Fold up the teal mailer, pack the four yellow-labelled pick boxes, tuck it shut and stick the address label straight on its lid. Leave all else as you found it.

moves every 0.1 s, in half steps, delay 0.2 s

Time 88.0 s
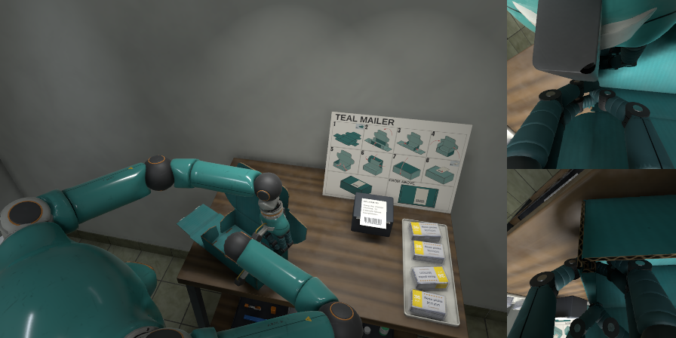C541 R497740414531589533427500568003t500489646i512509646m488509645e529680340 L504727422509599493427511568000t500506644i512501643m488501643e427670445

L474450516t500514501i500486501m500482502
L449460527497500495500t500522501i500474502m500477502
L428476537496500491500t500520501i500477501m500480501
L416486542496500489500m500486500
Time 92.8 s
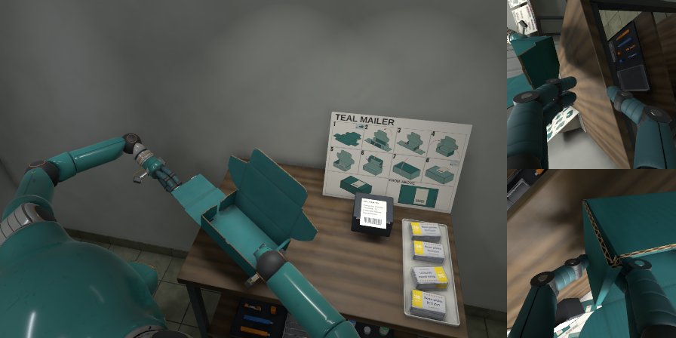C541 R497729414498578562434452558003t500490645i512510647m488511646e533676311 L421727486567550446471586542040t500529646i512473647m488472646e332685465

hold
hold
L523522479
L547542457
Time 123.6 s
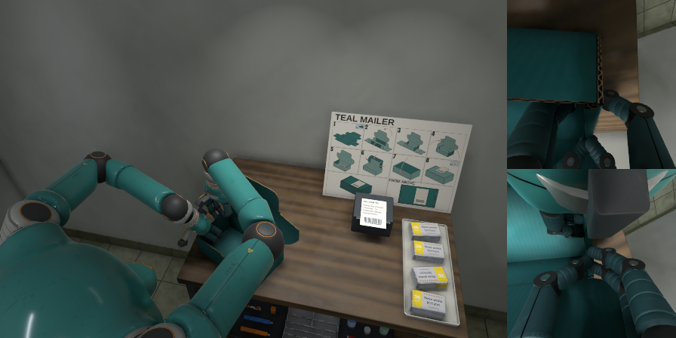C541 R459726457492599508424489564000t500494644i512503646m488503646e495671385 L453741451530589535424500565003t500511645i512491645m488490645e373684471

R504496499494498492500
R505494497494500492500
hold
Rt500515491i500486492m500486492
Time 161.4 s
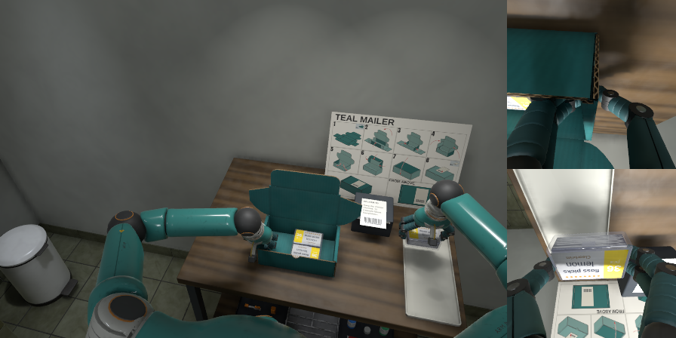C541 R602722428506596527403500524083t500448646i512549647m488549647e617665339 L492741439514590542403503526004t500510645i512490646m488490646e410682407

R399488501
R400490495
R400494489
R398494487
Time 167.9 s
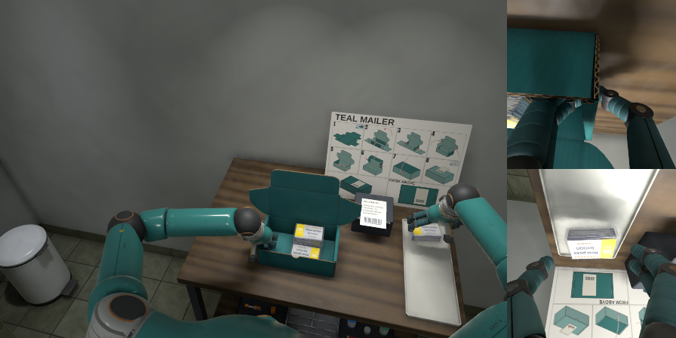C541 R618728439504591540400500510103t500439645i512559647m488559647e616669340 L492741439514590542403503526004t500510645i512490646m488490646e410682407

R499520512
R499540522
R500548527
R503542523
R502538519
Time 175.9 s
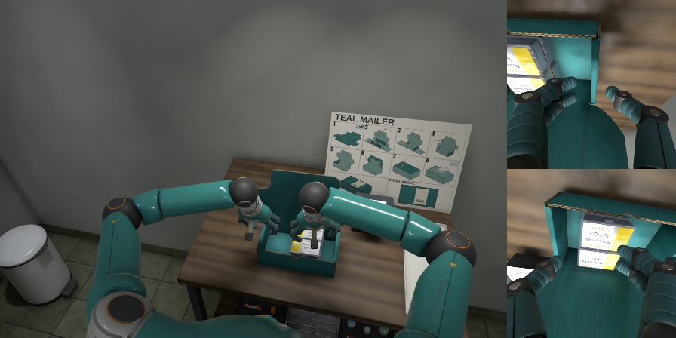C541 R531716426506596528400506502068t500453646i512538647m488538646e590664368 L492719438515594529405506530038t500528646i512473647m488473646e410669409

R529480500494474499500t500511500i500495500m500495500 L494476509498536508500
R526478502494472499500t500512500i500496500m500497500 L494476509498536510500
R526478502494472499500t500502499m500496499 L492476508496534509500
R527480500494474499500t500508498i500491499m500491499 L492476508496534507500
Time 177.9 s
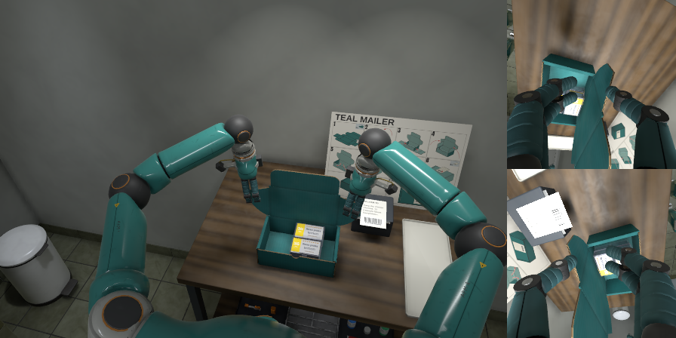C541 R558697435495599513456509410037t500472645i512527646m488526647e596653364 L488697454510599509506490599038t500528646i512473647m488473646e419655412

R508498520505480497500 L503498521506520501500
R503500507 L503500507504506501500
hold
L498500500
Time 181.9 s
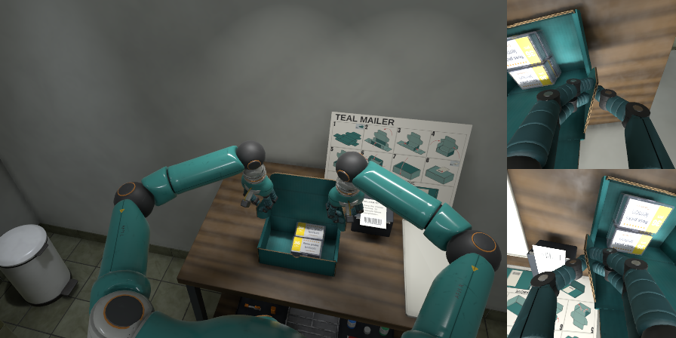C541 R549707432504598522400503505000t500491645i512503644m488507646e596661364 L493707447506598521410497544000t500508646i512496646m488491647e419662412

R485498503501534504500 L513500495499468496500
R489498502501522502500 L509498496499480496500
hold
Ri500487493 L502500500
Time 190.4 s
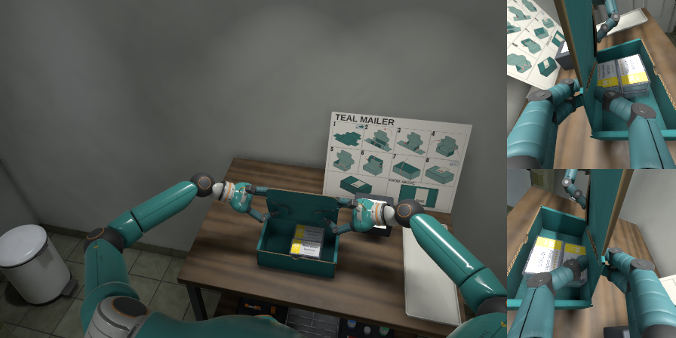C541 R539713437422545544523455586002t500490643i512510645m488509644e611688341 L504713446589545501478545413003t500510643i512490645m488491645e394689398

R483508492515498497500 L509508486
Lt500493497i500509496m500506497
Li500508497m500506498
Lt500493498
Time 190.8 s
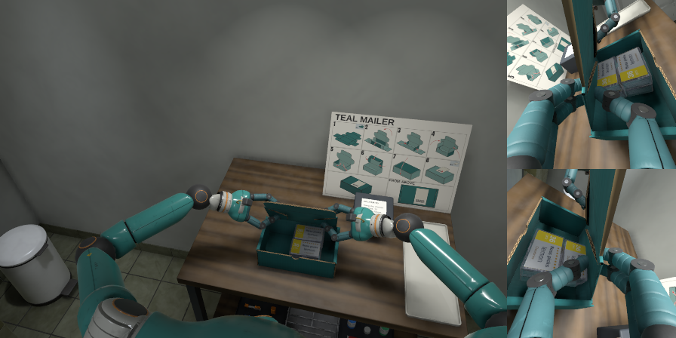C541 R538714435424541550522444580002t500490643i512510645m488509645e612690337 L503714444591542506480556419003t500510643i512490645m488491645e391691395

R486504499t500505498i500494498m500496498 Lt500492497i500509497m500506498
R486504497t500501500i500499500m500499500
R484506496t500499500i500501500m500501500
R485506494t500497500i500502500m500502500
R493506494t500496500i500502500m500503500
R501506494t500493500i500506500m500507500
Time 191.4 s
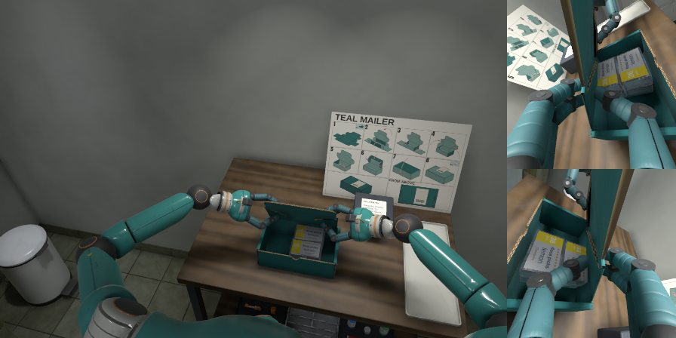C541 R537714434423541549522444580005t500489643i512512645m488510645e612691337 L504714444591542506480555419003t500510643i512490645m488491645e392692396

R506506493t500481502i500516500m500518501
R512506491t500477502i500520500m500523501
R519504490t500478501i500516500m500515501 Lt500493498
R519504488t500485500i500506501m500506501 Lt500494498
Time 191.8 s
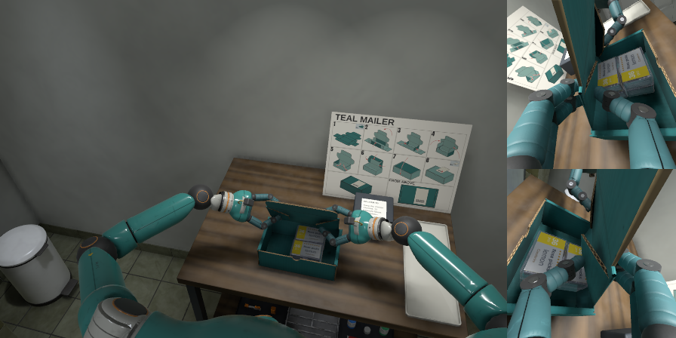C541 R537715433423541549521444580022t500480644i512520646m488519645e612691336 L504714444591541506480556419003t500510643i512490645m488491645e392692396

R519504490t500491500i500500501 Li500509496m500506498
R518502492t500503500m500499500 Lt500495498m500505498
R515500495t500508501i500498500 Lt500496499i500508497
R515500497t500509501 Lm500504498
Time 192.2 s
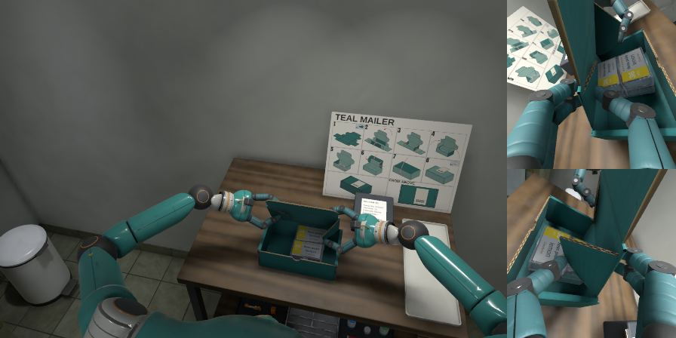C541 R541716430423541549521444580059t500457645i512533647m488533647e614692332 L505714444591541506480556419003t500510643i512489645m488491645e392692396

R515500497t500506500 Li500507497
R515500497 Lt500497499m500504499
R513500497 Lm500503499
R513500497
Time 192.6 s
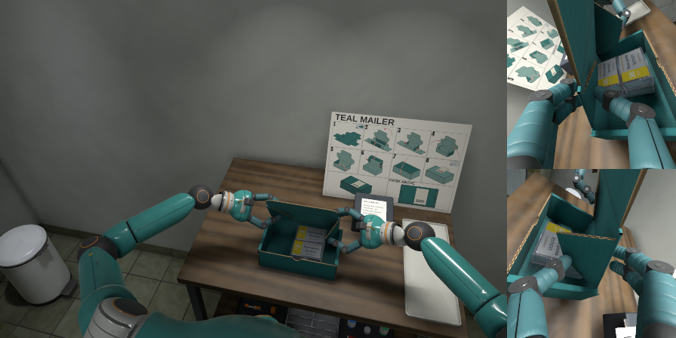C541 R545716430423541549521444580050t500465646i512532647m488532647e615692330 L505714444591541506480556419004t500510644i512489645m488491645e392692396

R515500495 Li500506498
R522498493 Lt500498500
R527494490e511486486 Lm500503499
R532488487e514484485
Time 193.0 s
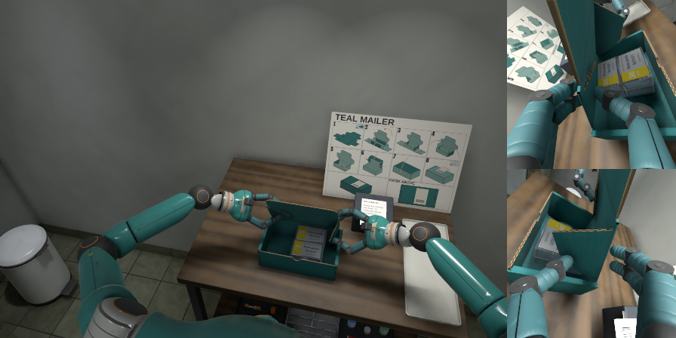C541 R547716429423541549521444580049t500466645i512532647m488532647e615692329 L505714444591541506480556419004t500510644i512489645m488491645e392692396

R534476487497502495500t500495500i500506500m500506500 Lt500499499i500504498m500502499
R529454488493510486500 Lt500499500i500503499m500501500
R527430492489516477500 Lt500500499
R522422493485518474500t500498500 Lt500499499i500506498m500502499
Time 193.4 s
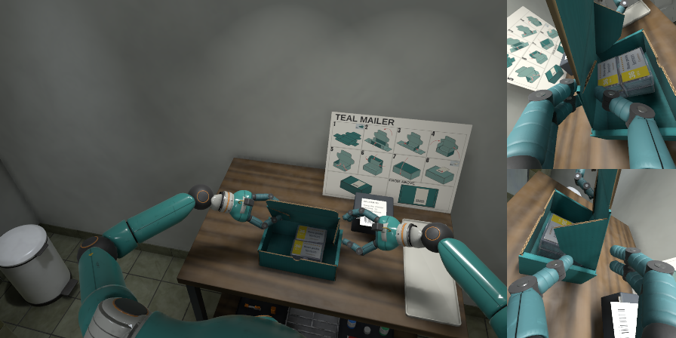C541 R555712426425544550521445581053t500464645i512534647m488535647e620684325 L505714444591541506480556419005t500511644i512489646m488490645e392692396

R515428495484516474500
R503446505479514477500 Lt500497499i500507497m500504498
R494462515474512478500 Lt500495499i500509497m500505498
R489470520472510479500 Lt500494498i500509496m500506498
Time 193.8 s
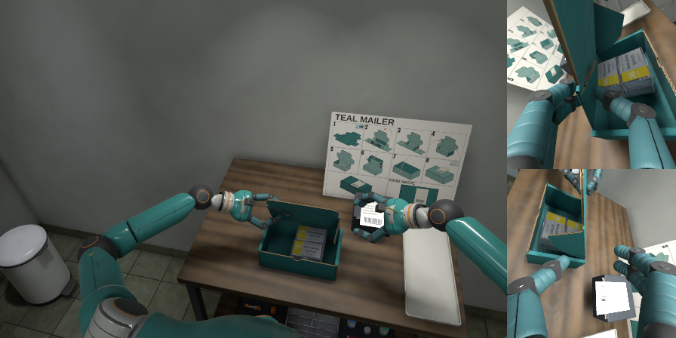C541 R559697425442563552521450584059t500461645i512538647m488538646e622665327 L505714444591541506480556419005t500511644i512489646m488490645e392692396

R485472521470510481500
R483472521470510479500 Lt500495498
R485472521470510479500 Lt500496499i500508497m500505499
R485474521470510479500 Lm500504499
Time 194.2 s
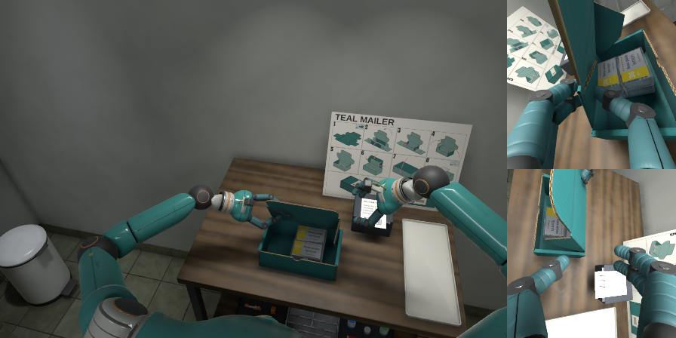C541 R557692428455579542521464591059t500461645i512538647m488538646e617659338 L505714444591541506480556419004t500511644i512489645m488491645e392692396

R485474521472508479500 Lt500497499i500507498
R483474521472508479500e436454565 Li500504499m500502499
R486478517475508484500 Lt500498499i500503499
R492486508488506491500 Lt500499500m500501500
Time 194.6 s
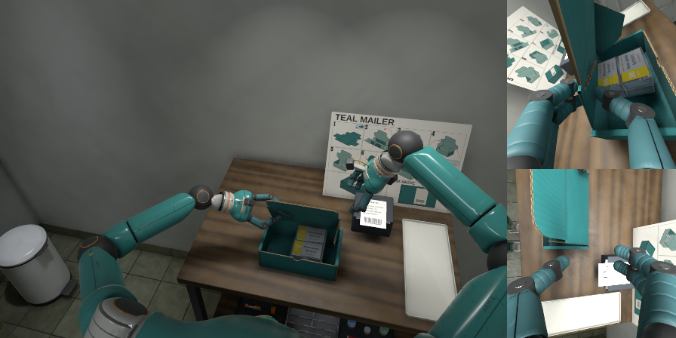C541 R554686433473593523523483596059t500461645i512538647m488538646e603649357 L505714444591541506480556419004t500511644i512489646m488491646e392692396

R500498502497502497500 L500504498i500503499m500501500
Lt500500501i500505498
Li500503499m500501499
R483500502 Lt500501500i500502499m500500499
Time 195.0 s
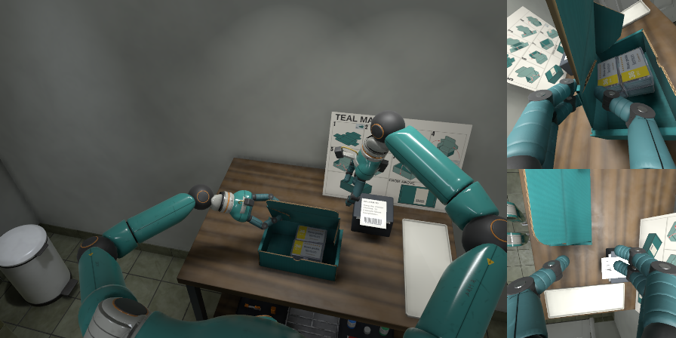C541 R553683434479597516526490596059t500461645i512538647m488538646e598646361 L505714444591541506480556419005t500511644i512488646m488490646e392692396

R442504509498504500500 Lt500501500m500499500
R408506516498506501500 Lt500501500i500501500
R397506521 Lt500499500i500504499m500501500
R402504523 Lt500496498i500508497m500505498
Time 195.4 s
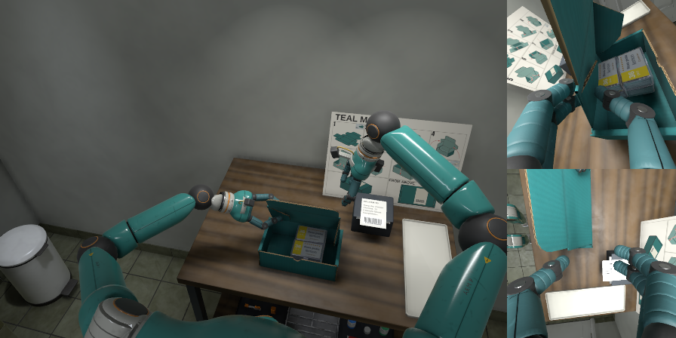C541 R545684435479597515527491596059t500461645i512538647m488538646e592646366 L505714443591542506480556419008t500513645i512487646m488489646e392692396

R413504519e439492533
R427504514
R441506507 Lt500496499m500504499
R453510499500500500500 Li500507498
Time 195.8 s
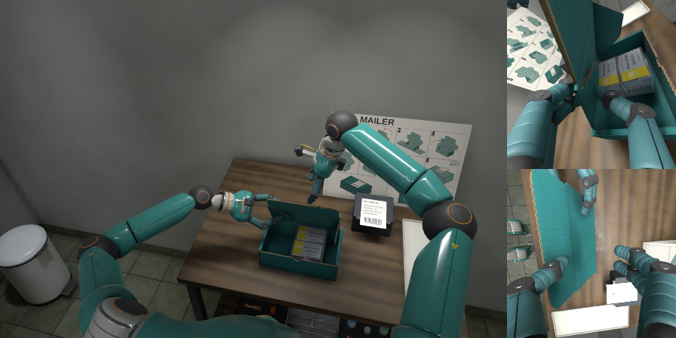C541 R525685440479597515528491596059t500461645i512538647m488538646e579645373 L505714443591541505480556419005t500511644i512489646m488490645e392692396

R464510488
R474516478 Li500505499
R482526469t500499500 Lt500498499i500503499m500501500
R489532469 Lt500498499i500501499m500499500
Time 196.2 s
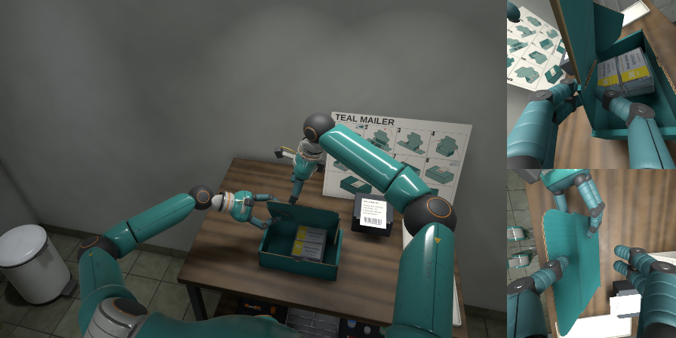C541 R516686439479597515528491596059t500462645i512538647m488538646e575646375 L505714443591541505479555419004t500511645i512489645m488491645e392692396

R493540476t500497501 Lt500499499i500499500
R497546485t500496501 Li500498501m500499500
R499550496 Lt500496499i500499501
R503550505t500496500e504520501 Lt500493498i500501500m500502500
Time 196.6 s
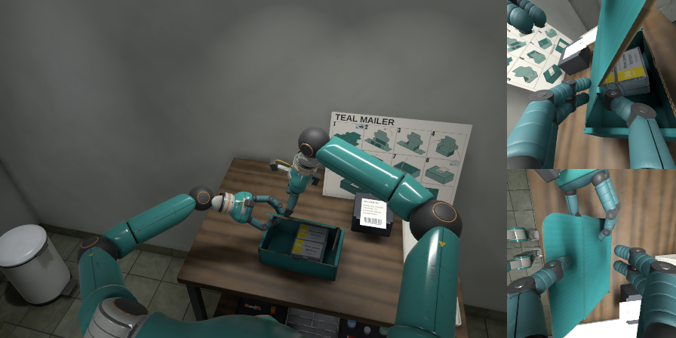C541 R513694433479597515528491596058t500463645i512538647m488538646e579651374 L505715443591542505479555419008t500515646i512491645m488490646e392692396

R505550513 Lt500491497i500503499m500504499
R507542516 Lt500490496
R504526509 Lt500491497i500501500
Rt500498501 Lt500492497i500499500m500505498
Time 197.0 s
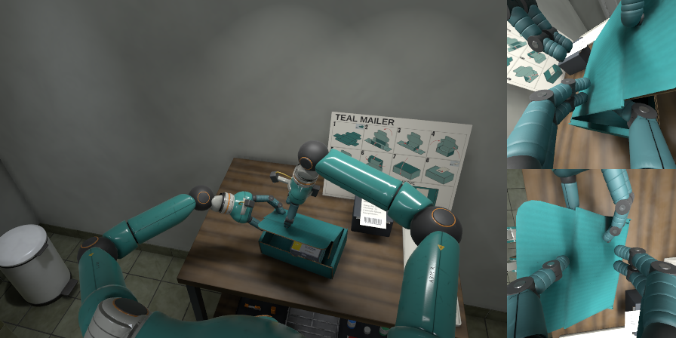C541 R513702434479597515528492596060t500461645i512538647m488538646e580654374 L505715443591542505479555419010t500516646i512491645m488488647e392692396

R501510502t500499501 Lm500504499
Lt500492497i500498501m500503499
Rt500500501
hold
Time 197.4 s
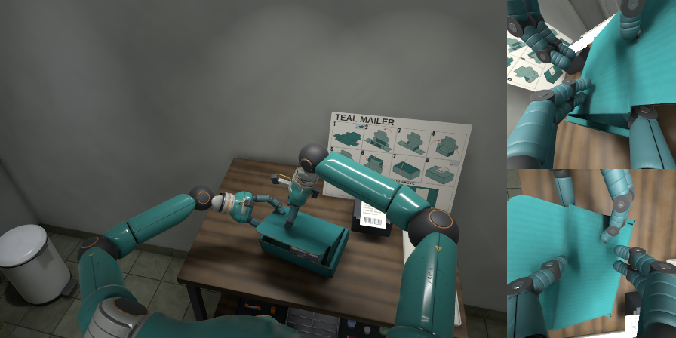C541 R513704435479597514528492596062t500459645i512538647m488538646e579655374 L505715443591542506479556420012t500518647i512491645m488487647e392692396

R502506500t500500501
R500502498
R502498500
R503494505
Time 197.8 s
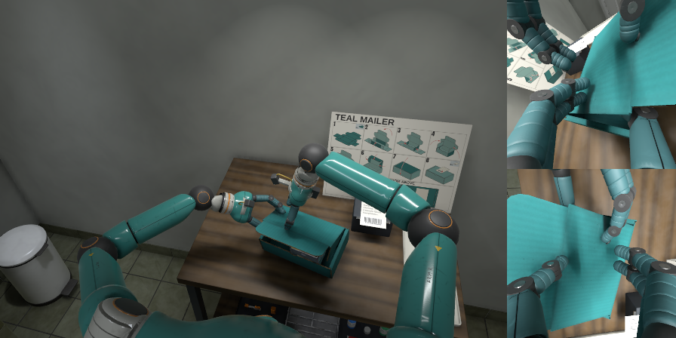C541 R513704435479597514528492596060t500460646i512538647m488538646e579655374 L505715443591542506479556420013t500518647i512490646m488487647e392692396

R506492510t500499500
R507492512
R507490512
R507490512t500500499
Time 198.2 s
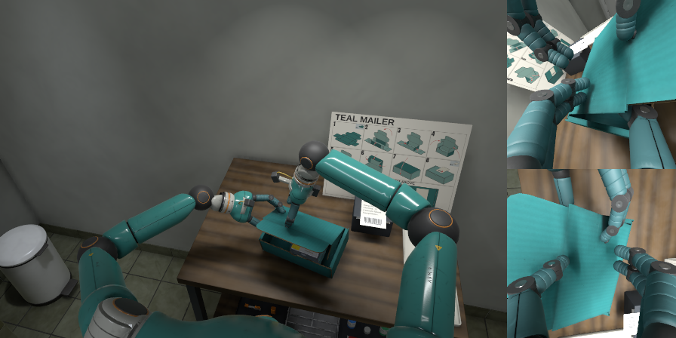C541 R514703435479597514528492596060t500461646i512538647m488538646e579654374 L505714443591542506479556420012t500517646i512490646m488487647e392692396

R509490514 L500500498500500500500t500496499
R509486514 Lt500497499m500505498
R507480514 Li500499500m500503499
R506472512 Lt500499499m500502499
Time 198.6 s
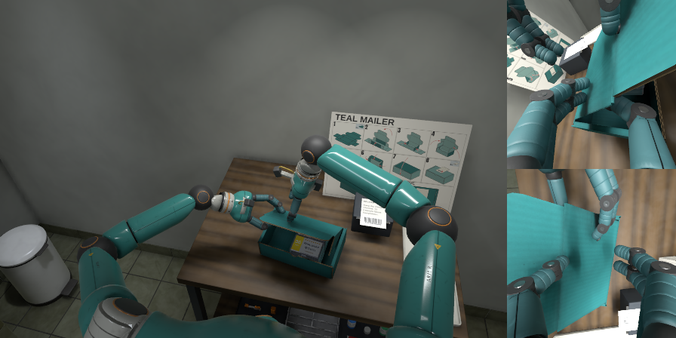C541 R516700438479597514528492596060t500461645i512538647m488538646e578653375 L505714443591542506479556420008t500514646i512490646m488488647e392692396

R504464509
R504456507 Li500499500m500499500
R503462505t500498501 Lt500497499i500501500m500501500
R501478502t500499501
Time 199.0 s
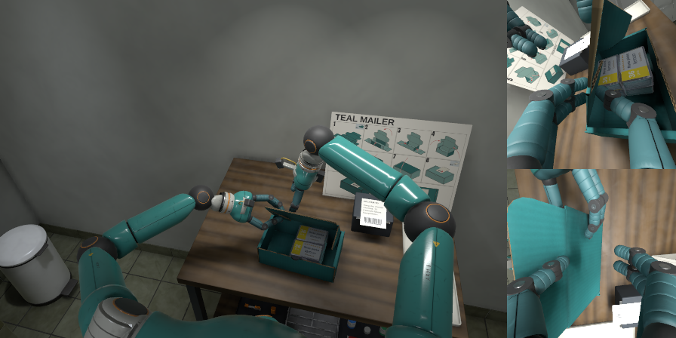C541 R517694441479597515528492596059t500462645i512538647m488538646e576650375 L505714443591542506479556420008t500514645i512489646m488489646e392692396

Lt500496499i500504499m500503499
Rt500501500 Lm500504499
hold
Lt500498499i500503499m500502499
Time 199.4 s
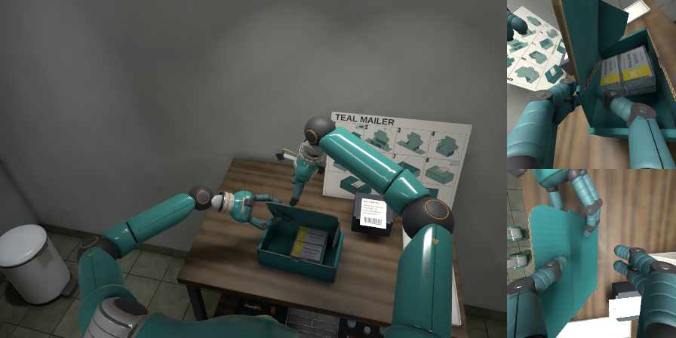C541 R517689441479597515528491596061t500460646i512538647m488538646e575648375 L505714443591542506480556420007t500513645i512488647m488489646e392692396

Li500502499
Lt500499500
R491496494500504500500 Li500501500m500501500
R477490484502508499500
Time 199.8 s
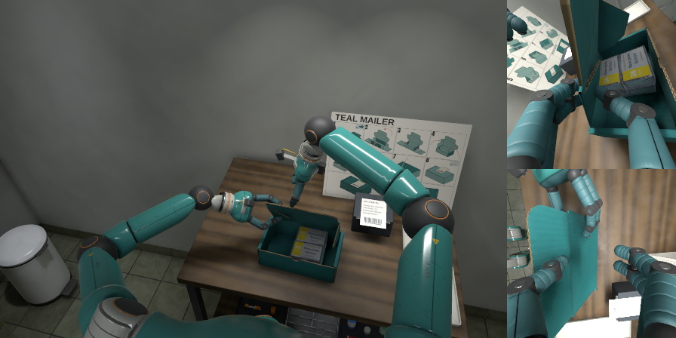C541 R517689441479597515528491596060t500461646i512538647m488538646e575648375 L505714443591542506479556420006t500513645i512489646m488489646e392692396

R470488479502508499500e499484498 L500500502496502501500t500498499i500502499
R476494480502506500500 L503500503485508501500i500503499m500503499
R487500485 L507500506478508497500t500499500i500501500m500501500
R494504490 L504500507472504496500t500500501i500499501m500499500
